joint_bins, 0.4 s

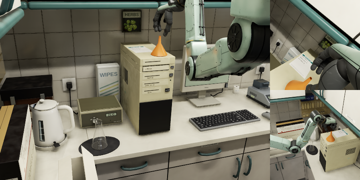R joints 57 57 97 22 -106 -12, 539 -527 567, 21 -12 -97, 84 -49 24, 39, tips 19 27 149, 31 85 150, 8 85 150, -13 48 80. Torso joints 791. Camera 60 656 758, 43 -82 -38, -88 -47 1

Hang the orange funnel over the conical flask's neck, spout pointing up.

127 117 125 126 142 123 72 128 133 127 128 125 127 128 126 127 127 128 126 128
